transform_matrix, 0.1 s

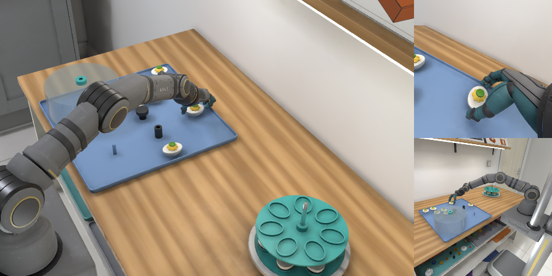R 646 337 31, 0 42 -91, 100 -1 -1, 61, tips 12 3 105, 20 76 105, 5 76 105. Base. Camera 11 -833 1021, 38 67 -64, 87 -50 0
matrix: 0.010 1.000 -0.001 0.646 0.906 -0.009 0.422 0.337 0.422 -0.005 -0.906 0.031; gripper: 0.061; thumb: 0.012 0.003 0.105; index: 0.020 0.076 0.105; middle: 0.005 0.076 0.105
base: 0.000 0.000 0.000

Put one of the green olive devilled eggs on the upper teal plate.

matrix: 0.010 1.000 0.000 0.646 0.907 -0.009 0.422 0.337 0.422 -0.005 -0.907 0.026; index: 0.020 0.076 0.106
